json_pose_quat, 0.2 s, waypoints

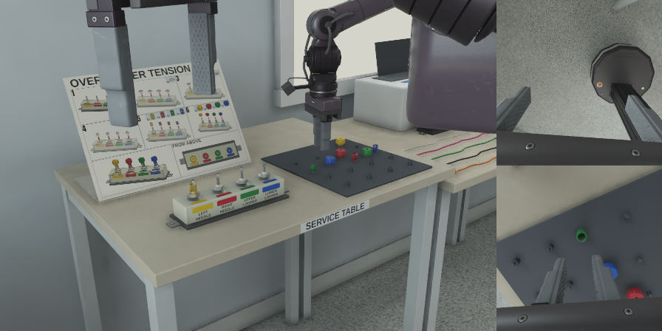R 395 -390 931, 0 0 -100, 67 -74 0, 29. L 286 392 1221, 0 0 -100, 0 -100 0, 110. Base. Camera 37 742 1308, 42 -84 -34, -90 -43 -3
{"right": {"position": [0.395, -0.390, 0.931], "rotation": [0.002, -0.933, -0.360, 0.000], "gripper": 0.029}, "left": {"position": [0.286, 0.392, 1.221], "rotation": [0.001, 1.000, 0.000, -0.001], "gripper": 0.110}, "base": [0.000, 0.000, 0.000]}

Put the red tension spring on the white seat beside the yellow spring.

{"right": {"position": [0.372, -0.438, 0.922], "rotation": [0.000, -0.933, -0.359, 0.001]}, "left": {"rotation": [0.001, 1.000, 0.000, 0.000]}}
